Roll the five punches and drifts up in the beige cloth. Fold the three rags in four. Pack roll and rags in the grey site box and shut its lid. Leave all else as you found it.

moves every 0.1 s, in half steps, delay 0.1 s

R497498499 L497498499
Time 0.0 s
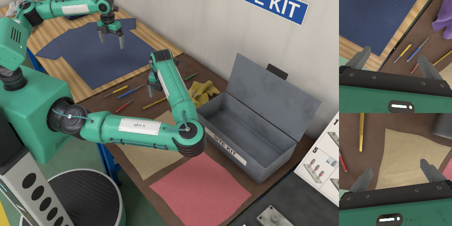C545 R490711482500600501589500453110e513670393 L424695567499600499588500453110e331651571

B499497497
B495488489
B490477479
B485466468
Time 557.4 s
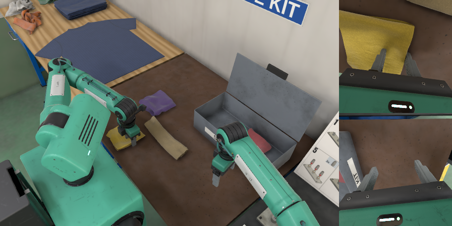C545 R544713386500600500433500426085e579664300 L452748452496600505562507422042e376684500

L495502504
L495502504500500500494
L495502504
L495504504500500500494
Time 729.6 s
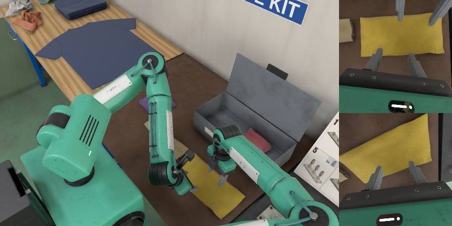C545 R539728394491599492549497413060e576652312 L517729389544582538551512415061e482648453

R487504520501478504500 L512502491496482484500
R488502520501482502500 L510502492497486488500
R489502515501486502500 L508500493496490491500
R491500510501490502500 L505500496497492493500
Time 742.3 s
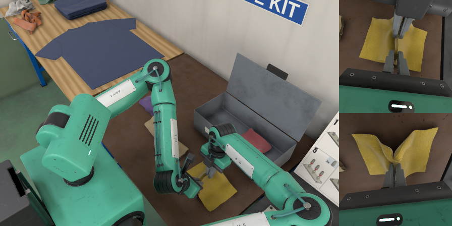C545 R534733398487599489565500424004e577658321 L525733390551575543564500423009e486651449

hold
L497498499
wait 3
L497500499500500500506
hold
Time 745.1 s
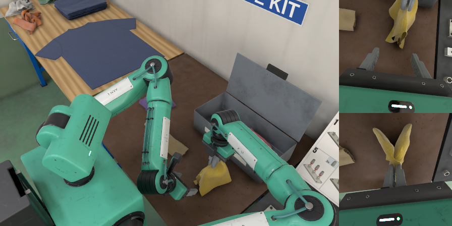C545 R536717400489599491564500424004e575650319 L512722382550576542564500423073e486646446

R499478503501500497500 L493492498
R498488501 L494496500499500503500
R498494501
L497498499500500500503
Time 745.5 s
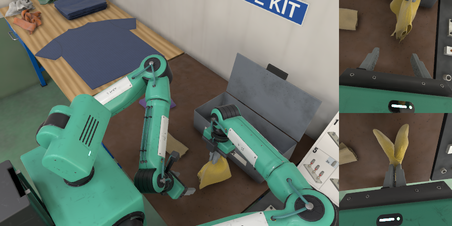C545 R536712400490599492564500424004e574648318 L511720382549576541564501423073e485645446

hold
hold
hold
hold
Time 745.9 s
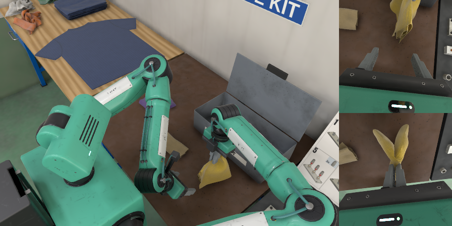C545 R536711400490599492564500424004e574648318 L511720382549577541564501423076e485645446

hold
hold
hold
hold
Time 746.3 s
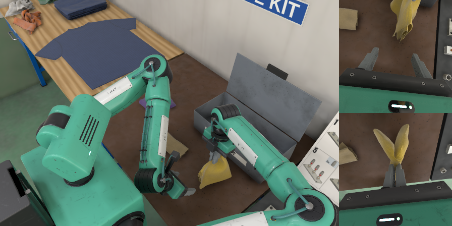C545 R536711400490599492564500424004e574648318 L511720382549577541564501423076e485645446

hold
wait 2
R498488501e497490499 L492492512499502503500
R500474504502502499500 L485486523498506507500
R499458509503502501500 L479478539497510514500
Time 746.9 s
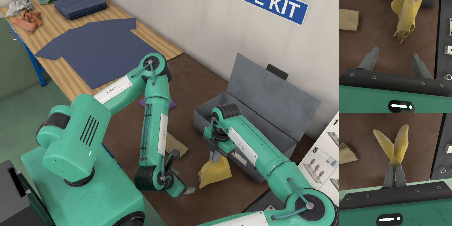C545 R537710400490599492564500423004e574647318 L510719384548578540563501422076e484645447

R500446511 L473472551497514519500
R501440514501502502500 L468470562495518521500
R504440516503502501500 L465468570496522523500
R504448516503502501500e491480506 L467474569497522520500
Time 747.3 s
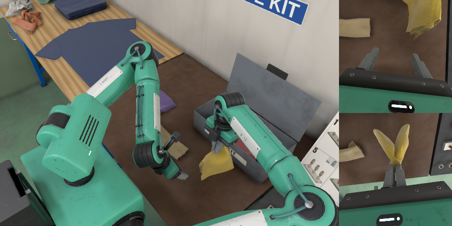C545 R538698403489599494563502422004e573643318 L504714396541585532552507415076e472644464

R505460517503502501500e491482510 L470482566497520520500
R504470520 L472488565498518518500
R505478524503500501500 L474490566500518515500
R504482531503500501500 L476492570501518514500e412516554
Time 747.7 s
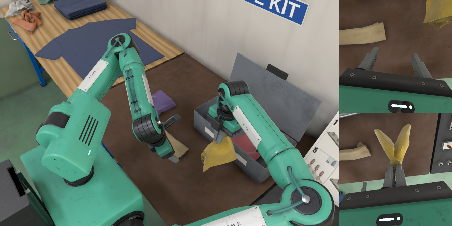C545 R539690407488599496562504422004e571640319 L498710411533591525536512408076e453646482

R505484535 L476494570501520514500e411518548
R504484537503502501500 L477494572501520513500e410524544
R505486541 L480494575501520513500e411526537
R507488545 L481496576501520513500
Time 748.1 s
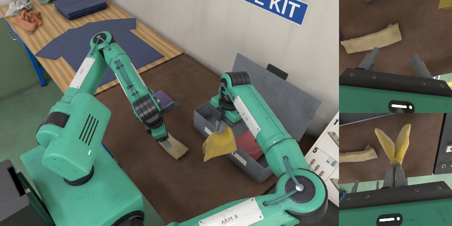C545 R541687415487599498562506421004e570639325 L494709427526594520520515403076e433650494

R508488546503500501500 L481496576499520513500
R508490546504502500500 L483496576500520511500
R508492546 L484496575500522511500
R510494548 L484496575500522511500
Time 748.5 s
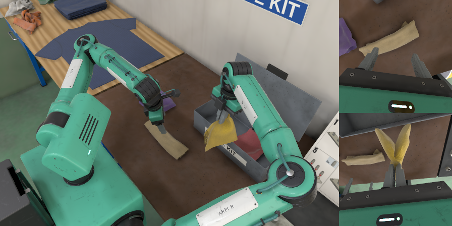C545 R543685426486599499561508421004e567639334 L490708445521597515503515401076e414656500

R510496548502500499500 L486496574500522511500
R512498547504500499500e483504543 L489498575500524511500e451514502
R516500547e481504544 L491500575502526510500
R521500552504500499500e479510551 L491500576501526508500
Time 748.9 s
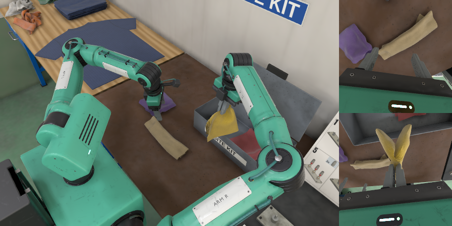C545 R545684438487599501561509421004e564640344 L488708462515598511484513402076e400661502

R521502558e476514554 L493504580499528509500
R522504560e471516559 L494508582499530509500
R524506561504500499500 L495508579499530509500
R523508558 L498508576499528509500
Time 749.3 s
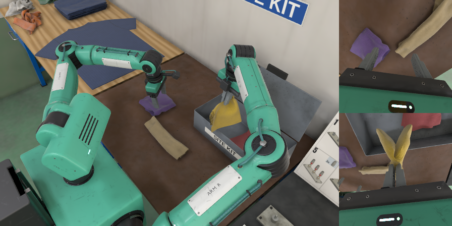C545 R551685453487599502561510421004e557643359 L486710483510599506459510409076e391665502

R523508553 L499510574501528508500
R520510546503500497500 L499512569500526506500
R518512540 L500512566498526507500
R516514530 L502510559498524505500
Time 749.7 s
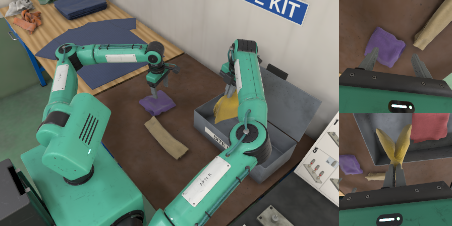C545 R556688463488599503561510422004e552646368 L487713498506600504443506418076e390668502

R513520523503502501500 L505514552500520504500
R511538517 L506518549500520504500
R509558512 L508522548500520504500
R506568510502498499500 L507526545499520503500e520506503
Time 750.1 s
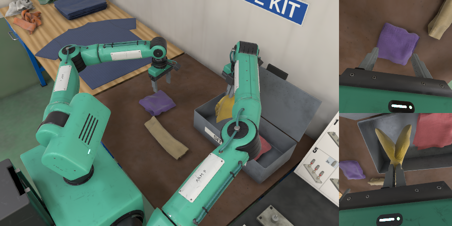C545 R559695469487599504560511421004e548651375 L488717510502600501430502429076e393670502

R506568509 L506524538499518503500e518504502
R502554506503500501500 L505518528499512503500
R501538502 L503512518501508502500
R501518497 L501504508
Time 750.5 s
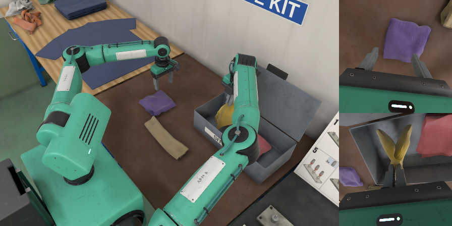C545 R560709471487599505561512422004e549659376 L489723518500600499422500437076e396671503

hold
hold
L500498496500500500500
hold
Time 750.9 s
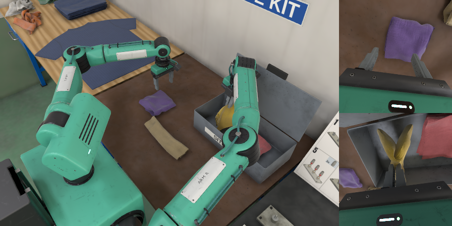C545 R560710471487599506561512422004e549660376 L489723519500600500421500438076e397671503

hold
hold
hold
hold
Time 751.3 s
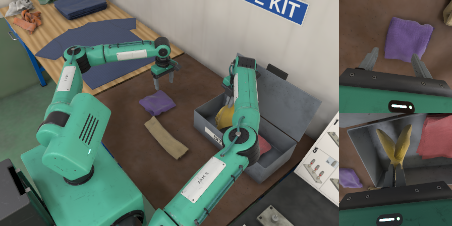C545 R560710471487599505561512422004e549660376 L489723519500600500421500438076e397671503

R500496494 L500494496
R499496492
L500496496
R500498496 L500498496
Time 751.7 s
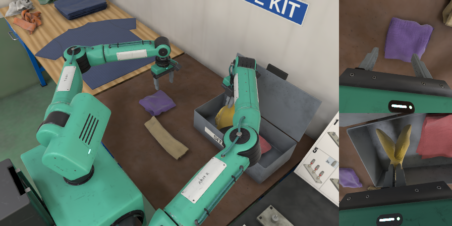C545 R560710471487599506561512422004e550660376 L490723519500600500421500438076e397671503

hold
hold
hold
hold
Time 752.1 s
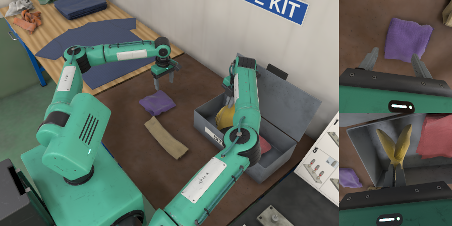C545 R560710471487599505561512422004e550660376 L490723519500600500421500438076e397671503

hold
hold
hold
R500506496
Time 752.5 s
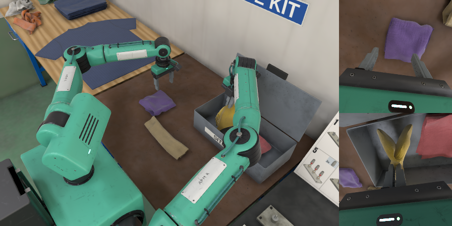C545 R560710471487599505561512422004e550660376 L490723519500600500421500438076e397671503

R500516496
R500524496
R502526495
R506524489
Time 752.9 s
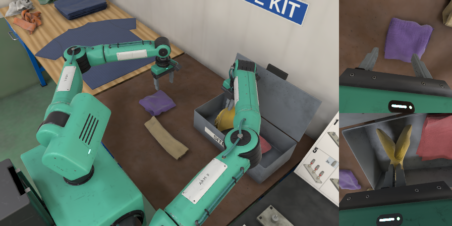C545 R561715471487599505561512422004e551663375 L490723519500600500421500438076e397671503

R510522483501500502500
R516520476
R521518470501500504500
R524516469501500504500
